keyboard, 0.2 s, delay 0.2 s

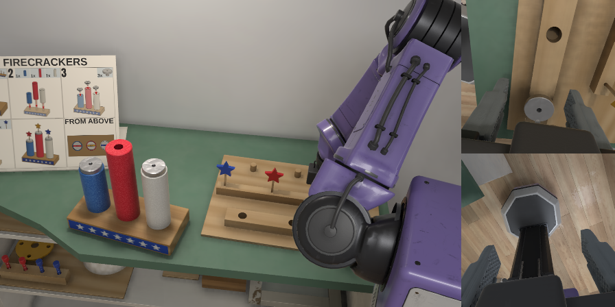R 573 531 555, 0 100 0, 93 0 -36, 94. L 227 789 770, -1 100 -1, 19 1 98, 66. Base. Camera 894, 2 64 77, 100 -3 0

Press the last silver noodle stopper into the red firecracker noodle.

L> d11 f7
